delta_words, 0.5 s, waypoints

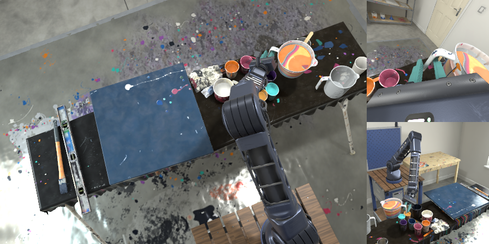R 267 1416 860, 42 33 85, 82 -55 -19, 26. Camera 1655, -9 93 35, 100 10 0

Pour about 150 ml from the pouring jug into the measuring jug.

R right 105 up 7 away 10 cw 1 tipright 2 close 26
